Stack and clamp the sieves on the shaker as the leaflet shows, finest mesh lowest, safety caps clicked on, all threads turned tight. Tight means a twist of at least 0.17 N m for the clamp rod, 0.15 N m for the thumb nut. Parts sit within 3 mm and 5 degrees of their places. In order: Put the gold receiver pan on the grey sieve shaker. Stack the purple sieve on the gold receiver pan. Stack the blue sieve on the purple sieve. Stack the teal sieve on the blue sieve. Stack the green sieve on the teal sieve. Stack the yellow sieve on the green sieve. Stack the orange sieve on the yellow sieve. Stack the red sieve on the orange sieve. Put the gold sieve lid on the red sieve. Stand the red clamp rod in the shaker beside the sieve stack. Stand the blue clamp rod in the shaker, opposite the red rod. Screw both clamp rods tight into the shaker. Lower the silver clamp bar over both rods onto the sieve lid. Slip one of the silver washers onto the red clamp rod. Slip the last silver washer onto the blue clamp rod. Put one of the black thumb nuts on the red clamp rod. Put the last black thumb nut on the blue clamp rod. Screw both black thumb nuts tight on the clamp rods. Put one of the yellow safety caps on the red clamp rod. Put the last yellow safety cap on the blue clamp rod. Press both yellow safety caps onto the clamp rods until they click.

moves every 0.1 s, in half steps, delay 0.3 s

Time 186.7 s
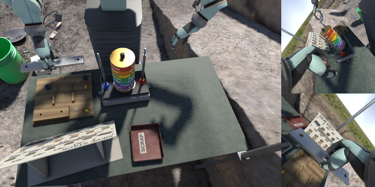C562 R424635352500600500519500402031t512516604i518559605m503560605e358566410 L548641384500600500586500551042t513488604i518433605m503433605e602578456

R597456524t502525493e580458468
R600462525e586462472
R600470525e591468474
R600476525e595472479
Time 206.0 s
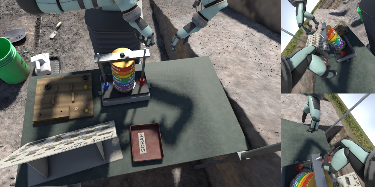C562 R511629371499600500577501436004t514526591i516549591m505537555e418591381 L549641384500600500586500551042t513488604i518433605m503433605e602578456

hold
R498500501
R497504499502500499500
hold
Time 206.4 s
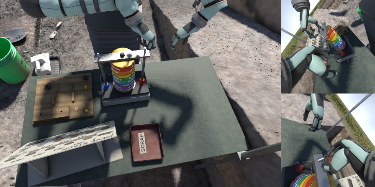C562 R511633371500600500577501437004t514526591i516549591m505537555e419594380 L548641384500600500586500551042t513488604i518433605m503433605e602578456

R496498502500500500500
R496502502
R497510503
R499516503
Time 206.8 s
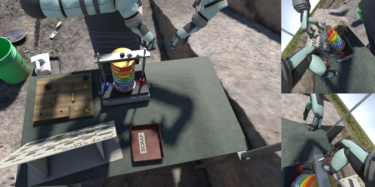C562 R512634371500600501577501437004t514526591i516549591m505537555e419595380 L549641384500600500586500551042t513488604i518433605m503433605e602578456

R498520501
R496524502
R497524503
R499514503
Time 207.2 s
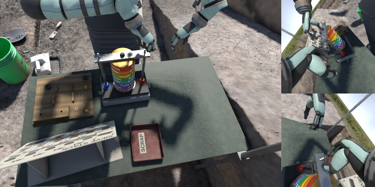C562 R511636371500600501577501437004t514526591i516549591m505537555e419596380 L549641384500600500586500551042t513488604i518433605m503433605e602578456

hold
hold
hold
Rt500503499i500498499
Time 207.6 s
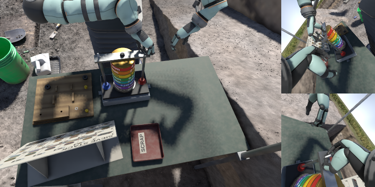C562 R511641371500600501577501437004t514526591i516549591m505537555e419599381 L549641384500600500586500551042t513488604i518433605m503433605e602578456

Rt500499500i500499500
Ri500501500
Rt500498500i500502500
Rt500497500i500505500m500500501
Rt500495500i499508500m500500504
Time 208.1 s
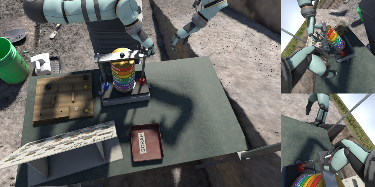C562 R511641371500600501577501437005t514526591i515549591m505537555e419599381 L549641384500600500586500551042t513488604i518433605m503433605e602578456

Rm500500505
Rt500498500m500500505
Rm500500504
hold
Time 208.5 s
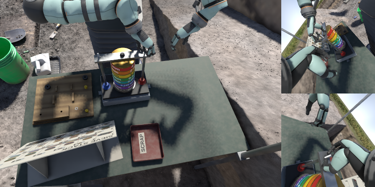C562 R511641371500600501577501437010t514523591i515554591m505537556e419599381 L549641384500600500586500551042t513488604i518433605m503433605e602578456

R496486502500502500500
R496468502500504500500
R499452503500506500500
R499444503500508500500
